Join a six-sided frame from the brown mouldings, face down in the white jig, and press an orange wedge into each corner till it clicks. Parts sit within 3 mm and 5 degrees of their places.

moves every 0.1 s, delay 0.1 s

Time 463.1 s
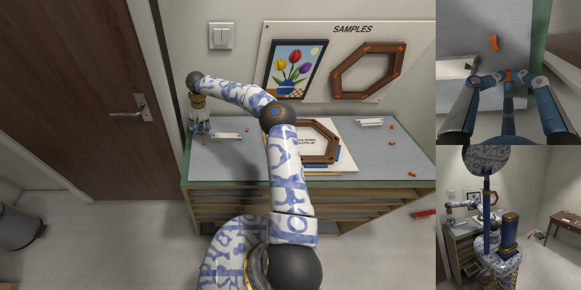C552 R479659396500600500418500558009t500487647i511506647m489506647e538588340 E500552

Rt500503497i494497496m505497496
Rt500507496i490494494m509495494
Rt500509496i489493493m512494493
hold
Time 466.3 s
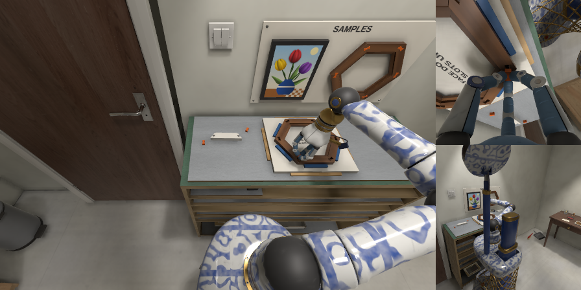C552 R578648354485599497414485451005t500489647i509505647m491505646e614590280 E500552

hold
hold
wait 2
R500502500
R500504500499499499500
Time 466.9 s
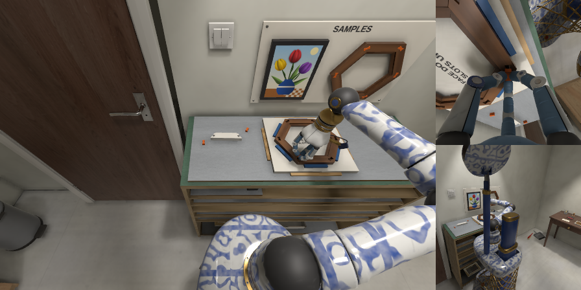C552 R578648354485599497414486452005t500489646i509505647m491505646e614590280 E500552

R500505500
R500504500
hold
R500501500
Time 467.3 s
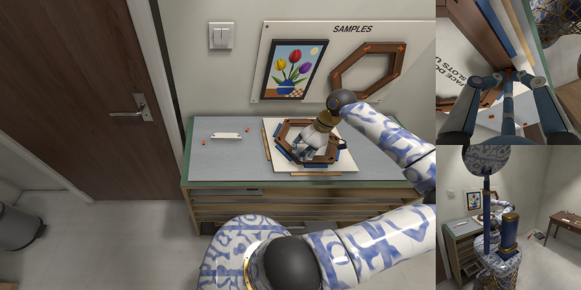C552 R578650354486599495414486451005t500489646i509505647m491505646e614591280 E500552

R501501500
R501501500
R501501500500500498500
R500501500501500497500
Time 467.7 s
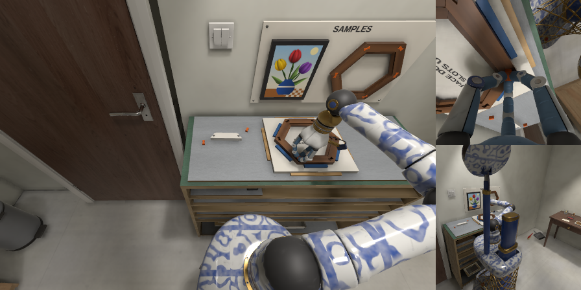C552 R579650354486599496414486451005t500489646i509505647m491505646e614591280 E500552

R498502500502500494500
R498502499502500492500i492494495m506495496
R497502499502500492500
R497503499502500494500t500506497i491493494m508495495
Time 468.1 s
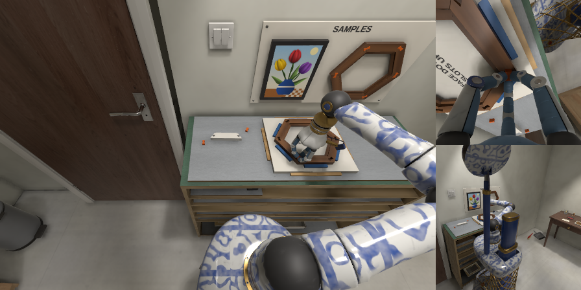C552 R578650354496600498413496451005t500489646i509505647m491505646e613587281 E500552

R498503500501500497500t500508496i490493494m509495495
R499502500500500499500
hold
hold
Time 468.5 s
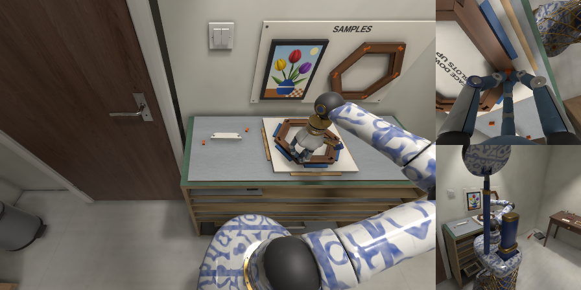C552 R578650354501600499413500451005t500489646i509505646m491504646e612585281 E500552

Rt500504498i495497497m505498498
Rt500501500i499500500m501500500
Rt500499500i501500500m499501500
Rt500498500i501501500m498501500
Rt500497500i502501500m498501500
Ri502501500m498501500
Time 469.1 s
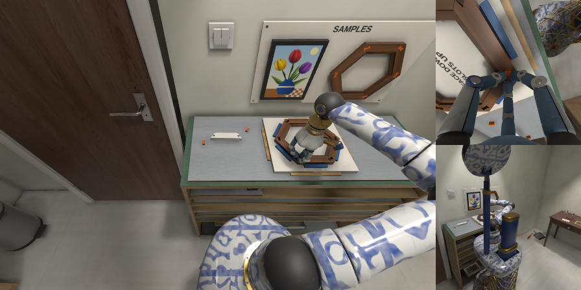C552 R578650354501600499413500451007t500487646i510505646m490505646e612585281 E500552

R500502500t500497500i503501500m497501500
Ri503502500m497502500
Rm497502501
Rt500497501i502501501
